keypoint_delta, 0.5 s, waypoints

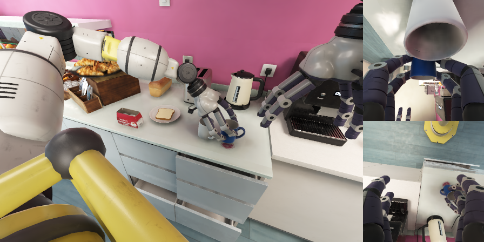R 387 293 378, 0 100 0, -98 0 22, 202, tips 29 -117 235, 29 116 235, -29 116 235, -29 -116 235. L 232 485 563, 64 74 -20, 31 0 95, 61, tips 29 43 234, 29 -43 234, -29 -42 233, -29 42 233. Camera 1470, 0 61 79, 100 0 0

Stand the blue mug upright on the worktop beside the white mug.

R500500500 L499521500496499485506499513t500485496i500521494m500519495r500480495
